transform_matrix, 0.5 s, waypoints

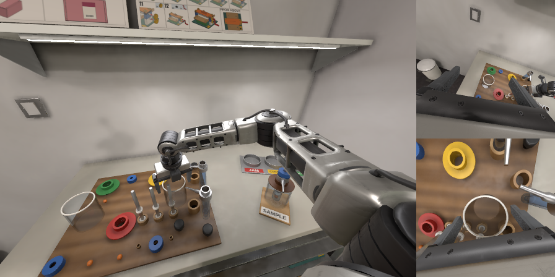R 513 -157 958, 19 -2 -98, -10 -100 0, 107. L 450 247 1309, 82 -17 -54, -20 -98 1, 110. Base. Head -34 29. Camera 116 -51 1372, 73 -49 -48, -55 -83 0
right matrix: 0.976 -0.096 0.195 0.513 -0.094 -0.995 -0.021 -0.157 0.196 0.002 -0.981 0.958; gripper: 0.107
left matrix: 0.532 -0.198 0.823 0.450 -0.098 -0.980 -0.172 0.247 0.841 0.011 -0.541 1.309; gripper: 0.110
base: 0.000 0.000 0.000
head: -0.588 0.500

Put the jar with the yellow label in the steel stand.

right matrix: 0.975 -0.096 0.199 0.513 -0.095 -0.995 -0.017 -0.157 0.200 -0.002 -0.980 0.946
